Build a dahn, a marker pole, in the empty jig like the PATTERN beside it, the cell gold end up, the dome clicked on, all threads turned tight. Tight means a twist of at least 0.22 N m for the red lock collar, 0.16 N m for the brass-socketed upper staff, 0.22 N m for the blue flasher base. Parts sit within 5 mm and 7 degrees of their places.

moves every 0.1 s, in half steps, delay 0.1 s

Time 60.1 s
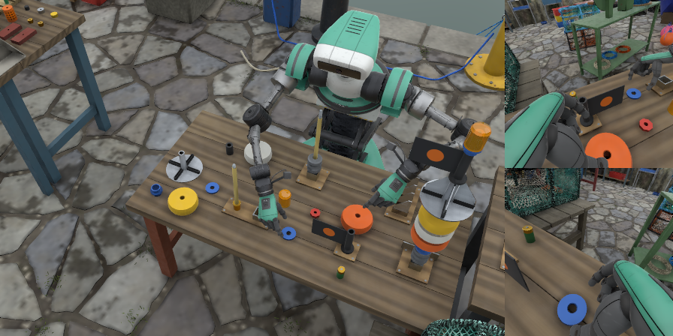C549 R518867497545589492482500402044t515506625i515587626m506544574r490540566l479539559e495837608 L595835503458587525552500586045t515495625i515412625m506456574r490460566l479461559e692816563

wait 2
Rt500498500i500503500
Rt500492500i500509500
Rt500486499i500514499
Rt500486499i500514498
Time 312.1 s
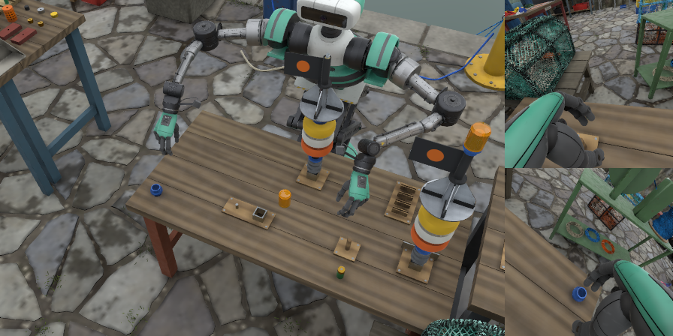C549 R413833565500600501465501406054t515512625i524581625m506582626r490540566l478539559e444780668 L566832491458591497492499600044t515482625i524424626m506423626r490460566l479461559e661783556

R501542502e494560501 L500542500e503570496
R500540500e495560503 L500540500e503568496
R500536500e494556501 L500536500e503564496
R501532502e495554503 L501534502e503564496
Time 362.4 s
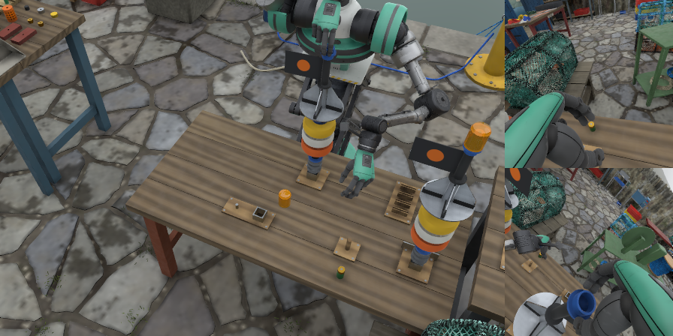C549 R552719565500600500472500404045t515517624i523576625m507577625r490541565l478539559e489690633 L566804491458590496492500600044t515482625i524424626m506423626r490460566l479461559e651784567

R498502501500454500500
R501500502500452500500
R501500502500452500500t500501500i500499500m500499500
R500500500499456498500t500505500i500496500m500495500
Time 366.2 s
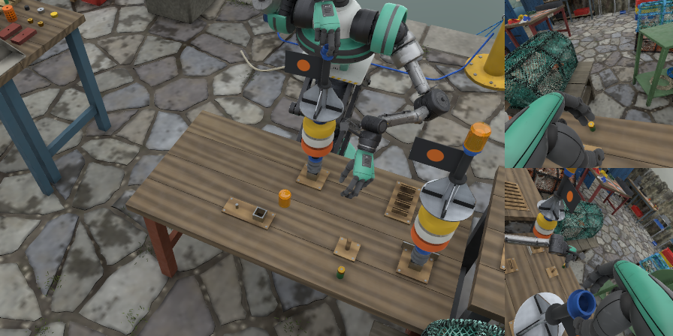C549 R552719565500600500523500403045t515517624i524577626m506577625r491540566l479539560e478699631 L566804491458590496492501600044t515482625i524424626m506423626r490460566l479461559e651784567

R500500500499454498500t500504500i500495500m500496500
R500500500499458498500t500505500i500494500m500495500e484526490
R500500500500466500500t500505500i500494500m500495500
Rt500504500i500494500m500495500
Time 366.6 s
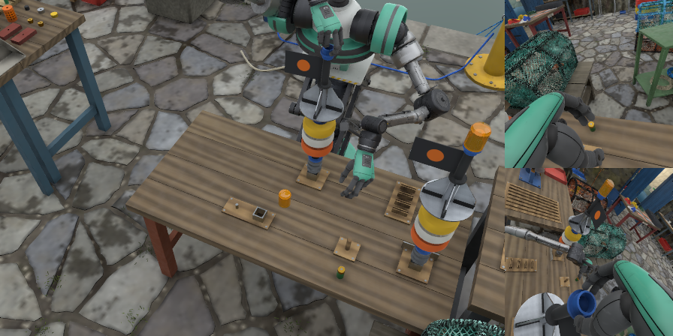C549 R552719565500600500550500413038t515520625i524572626m506573625r491540566l479539560e475704629 L566804491458590496492500600044t515482625i524424626m506423626r490460566l479461559e651784567

R501500502500496500500t500504500i500494500m500495500
Rt500504500i500494500m500495500
Rt500499500i499499500m500495500
Rt501509498i499495498m500497498l500500499
Rt502520495i498490497m500493497r499500497l500500497
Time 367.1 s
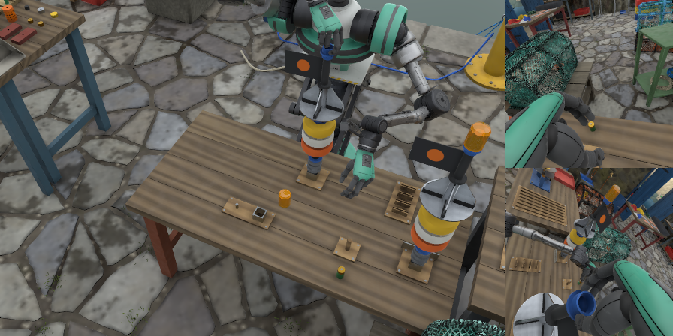C549 R552719565500600500553500415032t515521625i524568626m506567626r491540566l479539560e475705629 L566804491458590496492500600044t515482625i524424626m506423626r490460566l479461559e651784567

R499500503t503531490i498485495m499489494
Rm499488495
Ri498484495m499487495r500500497l501501497
hold
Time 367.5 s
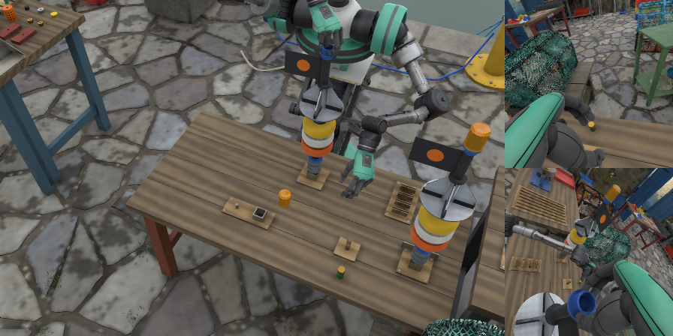C549 R552720565500600500553500415028t514524624i524568625m506568625r490540563l479539557e474705629 L566804491458590496492500600044t515482625i524424626m506423626r490460566l479461559e651784567

Rr500500497
Rr500501497l500500498
R500498500500514500500
R500500500500534500500r500501497l500500498
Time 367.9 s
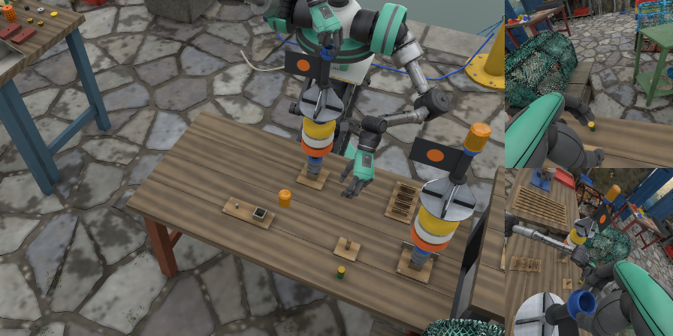C549 R552720565500600500552500415028t514525624i524568625m505568625r490541559l479540554e474705629 L566804491458590496492500600044t515482625i524424626m506423626r490460566l479461559e651784567

R501500502500546500500
R500498500500550500500
R500498500500536500500t510528491i497485496m500485495r500501499l500501499
Rt514528491
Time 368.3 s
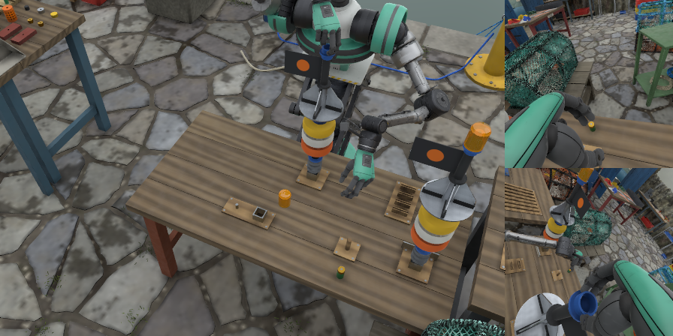C549 R552720565501600500521500402027t506525623i525566625m506569625r490541557l478540552e478699631 L566804491458590496492501600044t515482625i524424626m506423626r490460566l479461559e651784567

hold
Rt517528491m498484494r500501499l500501499
hold
Rt517529491
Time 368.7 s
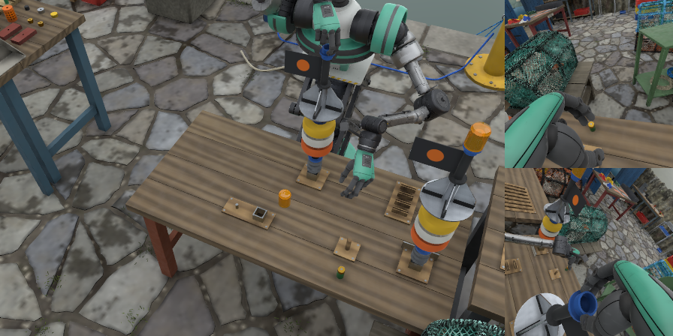C549 R552720565501600500521500402028t508525624i525566625m507569625r490542556l478541551e478699632 L566804491458590496492500600044t515482625i524424626m506423626r490460566l479461559e651784567

hold
Rt511519495i498490497m500490496
Rt502505499i499498499m500498499
Rt499499500i500501500m500501500
Rt500499500i500501500m500502500
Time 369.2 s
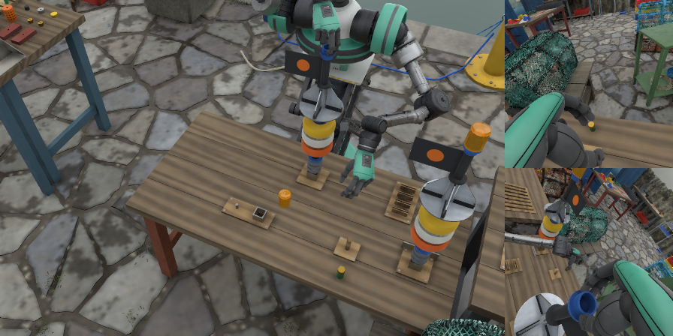C549 R552720565501600500521500402029t508524624i525567625m506569625r490543556l478542551e478699632 L566804491458590496492500600044t515482625i524424626m506423626r490460566l479461559e651784567

R498498501t501498500i500502500m500502500
Rt501498500i500502500m500502500
Rt503494500i499507500m500506500r500499502l500499501
Rt504493501i499511500m500507500r500497503l501497503
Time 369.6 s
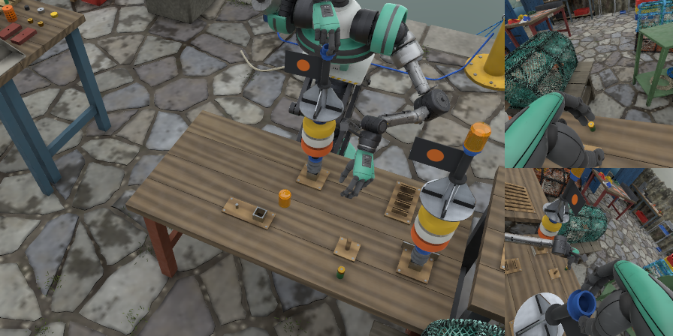C549 R552719565500600500520500402037t509520624i525571626m506573625r490542556l478542551e478699632 L566804491458590496492500600044t515482625i524424626m506423626r490460566l479461559e651784567

Rt505495501i499509500m500505500r500498506l500499504
Ri500504500r500499504l501499503
R501492502t503498500i500501500m500502500r500500503l500501504
R501470502t502496500i500503500m500504500r500500502l501499504e513484505
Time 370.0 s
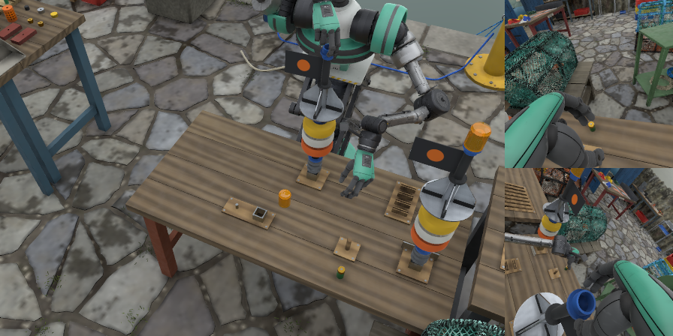C549 R552719565500600500520500402048t513515625i524579626m506578625r490540561l478540555e478699632 L566804491458590496492500600044t515482625i524424626m506423626r490460566l479461559e651784567

R494454496502502499500t501498500i500502500m500503500r500500502l500499504
R473460486503508492500t501493500i500507500m500507500r500500502
R449484474503512483500t500493500i500507500m500507500r500500502
R424522464502516477500r500500502
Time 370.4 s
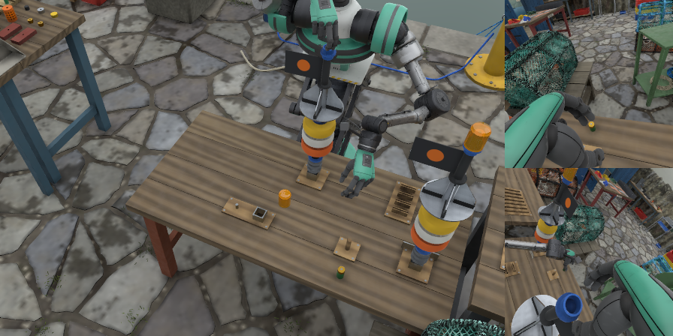C549 R549712563504600501516500401058t515510625i524584626m506584626r490540564l478539559e479697632 L566804491457590496492501600044t515482625i524424626m506423626r490460566l479461559e651784567

R409554460501520475500m500503500r500500502
R411572463502518477500l501500500e435556527
R420580468501516479500
R430588472499514480500
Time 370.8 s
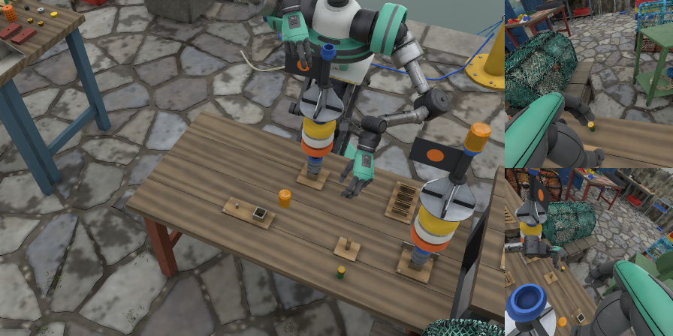C549 R531723555522597501503500400067t514506625i524588626m506588625r490540566l479539559e467707636 L566804491458590496492500600044t515482625i524424626m506423626r490460566l479461559e651784567

R438596473500514482500
R442600473499512485500e465554524
R449604474498510487500
R459606475499508489500
